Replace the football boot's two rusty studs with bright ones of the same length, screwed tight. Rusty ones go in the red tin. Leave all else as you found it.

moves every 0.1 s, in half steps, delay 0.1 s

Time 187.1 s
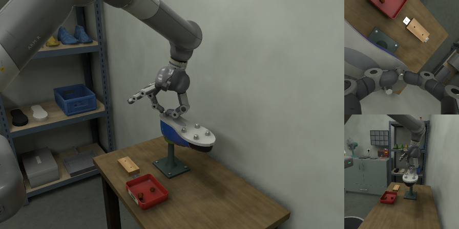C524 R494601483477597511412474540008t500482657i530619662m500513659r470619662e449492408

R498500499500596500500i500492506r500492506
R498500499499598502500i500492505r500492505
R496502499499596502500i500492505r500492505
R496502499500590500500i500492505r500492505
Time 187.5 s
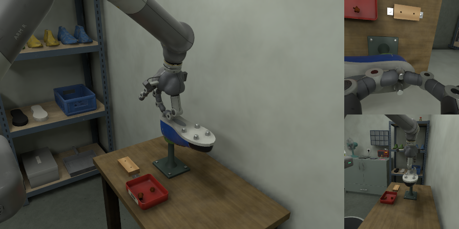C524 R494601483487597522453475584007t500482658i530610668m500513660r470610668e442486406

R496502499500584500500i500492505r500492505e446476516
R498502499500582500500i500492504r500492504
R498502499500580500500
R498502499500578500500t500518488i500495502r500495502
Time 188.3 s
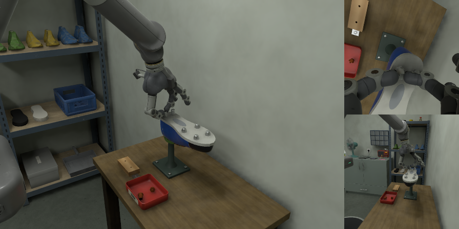C524 R494601483519597517571475565007t500483658i530596676m500513660r470596675e418479418

R498502499501582498500
R498504499499586498500
R498504499498594499500
R498504499498600499500e463544573
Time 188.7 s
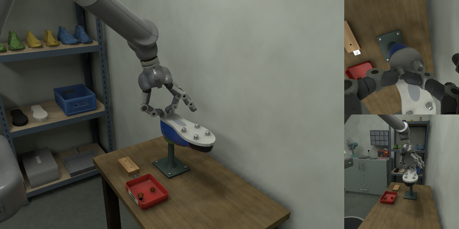C524 R494601483525597502596475509007t500483658i530596676m500513660r470596676e409484430

R500504500498608499500
R501504498499614498500
R501504498499614498500
R501504498498614499500
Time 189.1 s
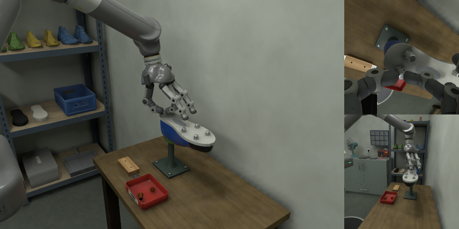C524 R494601483520597485578475443007t500483658i530596676m500513660r470596676e406494442

R501504498498614499500
R501504498498610499500
R499502498498572499500
hold
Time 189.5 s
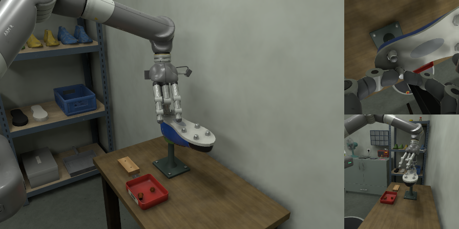C524 R494601482500597475501475403007t500483658i530596676m500513660r470596676e412508452

hold
R498504499498500499500t500515490i500499501m500477486r500499501
Rt500506497i500499500m500491496r500499500
Rt500499500i500500499m500500501r500500499
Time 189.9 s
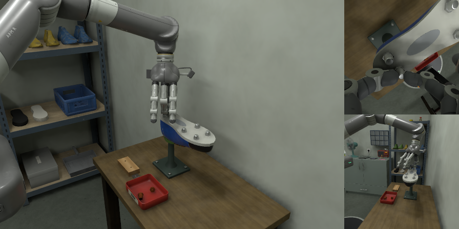C524 R494601482499597474495474403007t500483658i530596676m500513660r470596676e412509452

R498504499499492502500t500498500i500501500m500502500r500501500
R496504499499450502500t500496500i500501500m500503500r500501500
R496504499499406502500t500495500m500504500
R496500499500388500500i500513493m500506500r500513493
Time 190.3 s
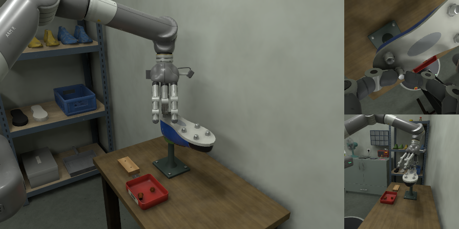C524 R494602482505597475520474405012t500480658i530596676m500516660r470596676e409504450

R498498499500384500500t500498500i500517490r500517491
R498498499500384500500i500516490m500502500r500516490
R498500499500386500500t500501500i500515489r500515489
R499498498502390501500i500511492r500512490
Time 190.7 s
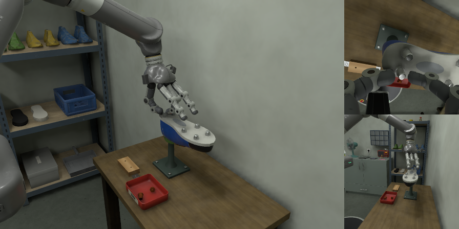C524 R494602482522597488586474456020t500477658i530613666m500520660r470613666e407490438

R501498498502396501500i500508494r500509493
R501496498502404501500i500505496
R501496498502412501500
R501496498502416501500
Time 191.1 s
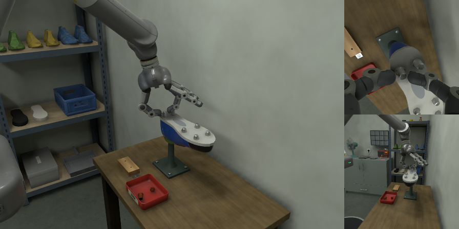C524 R494601483524597507592475529019t500478658i530623658m500520660r470625657e414481423

R501498498502418501500
R501502498500422500500
R502502499499424502500r500500499
R502502499501422502500e546504469
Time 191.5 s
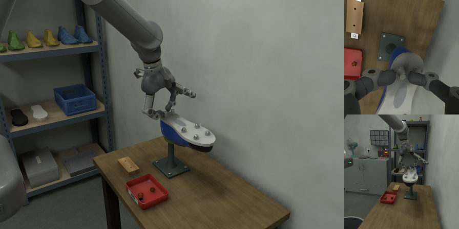C524 R494601483518597519563474573018t500478658i530624657m500520660r470624657e421479415

R502502499501422502500r500501499
R502502499501420502500
R502500501501418502500
R502500499501418502500
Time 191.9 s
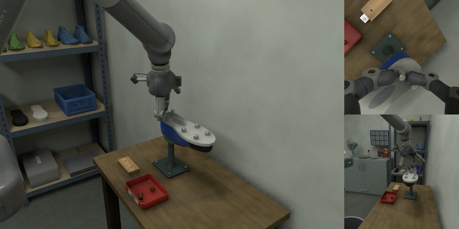C524 R494601483501597525503475597018t500478658i530624657m500520660r470625656e434481408

R502500501500414500500
R502502501500408500500
R502502501499418502500
R502500499499454502500
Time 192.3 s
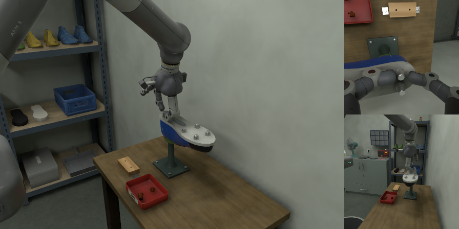C524 R494601483485597520442475578018t500478658i530624657m500520660r470625657e444487407

hold
hold
hold
Rt500505500m500495500
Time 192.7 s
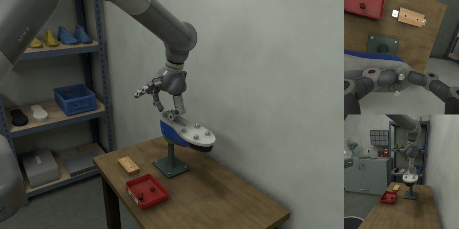C524 R493601482482597518433474570018t500478658i530624657m500520660r470625657e445488407

R499500502
Rm500495500
Rt500501500m500495500
Rt500499500m500499500
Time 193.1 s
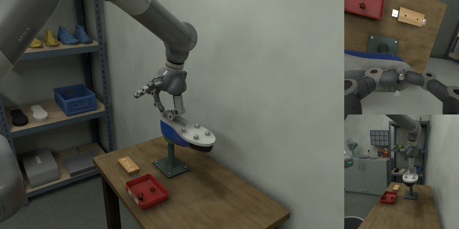C524 R494601482482597518433475570011t500482658i530624657m500516660r470625657e445488407

Rt500506496i500497502m500490494r500497503
R500502500t500513492i500493506m500480487r500493506
R500502500502508501500t500518488i500492506m500474481r500493506
R498500499502542501500i500492506m500475483r500492506
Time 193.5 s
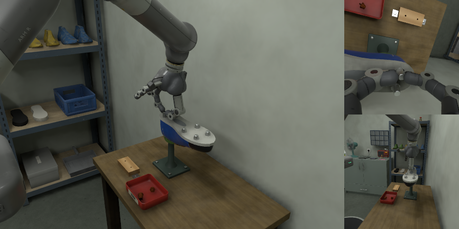C524 R494601483482597518434474571008t500482658i530620661m500513659r470620661e445488407

R498500499500576500500t500519489i500492506m500473483r500492506
R498502499500590500500t500519488i500492505r500492506
R498502499500590500500i500492505r500492505
R498502499500586500500i500492505m500473482r500492505
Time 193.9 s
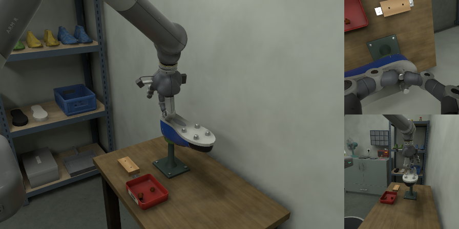C524 R494601483498597526490474596008t500482658i530608669m500513659r470610669e435482407

R498502499500582500500i500492505r500492504
R498502499499578502500i500492505r500492504
R498502499500576500500i500492504r500493504e451494532
R498502499500578500500r500493503
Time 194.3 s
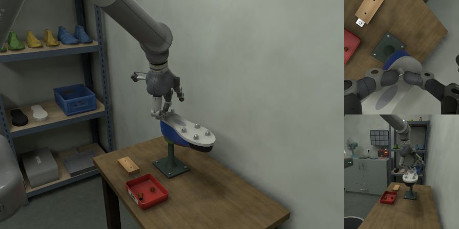C524 R494601483512597522546475585007t500483658i530599675m500513659r470600674e425479412

R498502499500578500500
R498502499500578500500
R498502499500580500500
R498504499500582500500
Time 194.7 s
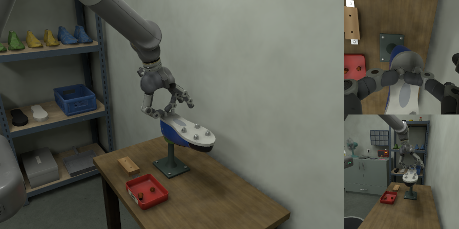C524 R494601483522597513583475550007t500483658i530596676m500513660r470595676e417480419

R498504499498588499500
R500504500498596499500
R500504500499602498500e463548573
R501504498499608498500
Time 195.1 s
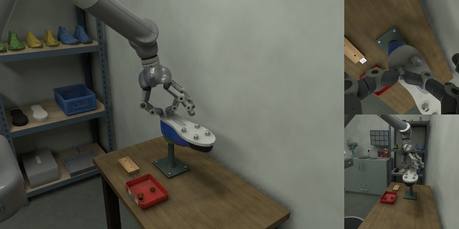C524 R494601483524597494594475475007t500483658i530596676m500513660r470595676e407488435

R501504498498612499500
R501504498498612499500
R501504498498612499500
R501502498498614499500
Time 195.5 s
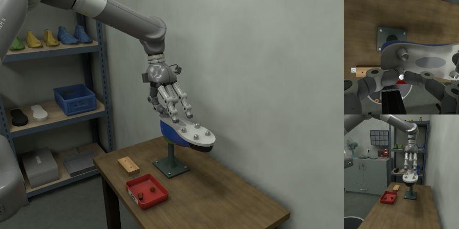C524 R494601483513597479552475418007t500483659i530596676m500513660r470595676e407498445

R501504498498612499500
R499504498498612499500
R499504498498590499500
R498504499498546499500
